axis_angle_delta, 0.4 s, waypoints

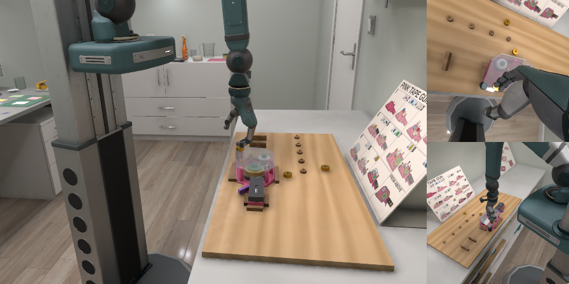R 370 121 119, -58 15 -80, 77 -21 -60, 52, tips 15 14 124, 24 81 126, 6 80 125. Base. Camera 771 -843 493, -41 84 -36, 90 43 -3

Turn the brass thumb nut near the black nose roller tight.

position: 0.5 -2.2 0.0; rotation: 0.00 0.00 1.00 56.4; gripper: 5.2; thumb: 0.0 0.0 0.0; index: 0.0 0.0 0.0; middle: 0.0 0.0 0.0
base: 0.0 0.0 0.0
